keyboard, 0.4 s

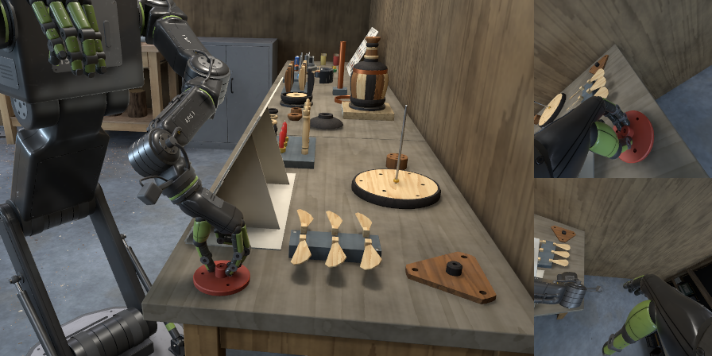R -266 89 670, 0 100 0, 74 0 -67, 96, tips 15 -12 123, 21 106 124, 4 106 125, -13 107 122, -28 104 102. L -75 436 703, 0 100 1, -100 0 6, 15, tips 15 -32 124, 24 -63 125, 6 -61 125, -10 -40 64, -21 -39 58. Base. Camera 464, 0 36 93, 100 -1 0

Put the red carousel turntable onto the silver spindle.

L> r11 x15 thumb 0 1 1 middle 0 1 0 ring 0 -1 -2 little 1 -1 -2
